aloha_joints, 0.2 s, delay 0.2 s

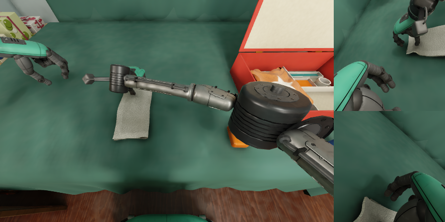R joints 100 -4 -90 65 25 -71 81, 698 141 26, 19 0 -98, 98 0 19, 46, tips 15 16 124, 24 78 126, 6 77 125, -10 40 66, -21 39 60. L joints 85 75 -49 94 102 -68 -34, 618 359 148, 0 0 -100, -69 73 0, 34, tips 15 -23 125, 24 -71 125, 7 -72 126, -10 -40 66, -22 -39 59. Torso joints 22. Base. Head 0 27. Camera 294 0 436, 56 0 -83, 0 -100 0
[1.488, 1.315, -0.852, 1.632, 1.787, -1.179, -0.601, 0.35, 0.015, -0.023, 0.125, 0.024, -0.071, 0.125, 0.007, -0.072, 0.126, -0.010, -0.040, 0.066, -0.022, -0.039, 0.059, 1.750, -0.072, -1.563, 1.131, 0.434, -1.236, 1.416, 0.48, 0.015, 0.016, 0.124, 0.024, 0.078, 0.126, 0.006, 0.077, 0.125, -0.010, 0.040, 0.066, -0.021, 0.039, 0.060, 0.022, 0.000, 0.000, 0.000, -0.001, 0.479]

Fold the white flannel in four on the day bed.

[1.488, 1.314, -0.852, 1.632, 1.786, -1.180, -0.601, 0.35, 0.015, -0.023, 0.125, 0.024, -0.071, 0.125, 0.007, -0.072, 0.125, -0.010, -0.041, 0.065, -0.021, -0.039, 0.059, 1.749, -0.050, -1.562, 1.155, 0.431, -1.237, 1.416, 0.49, 0.013, 0.016, 0.124, 0.024, 0.078, 0.126, 0.006, 0.077, 0.125, -0.010, 0.040, 0.066, -0.022, 0.039, 0.060, 0.021, 0.000, 0.000, 0.000, -0.001, 0.479]
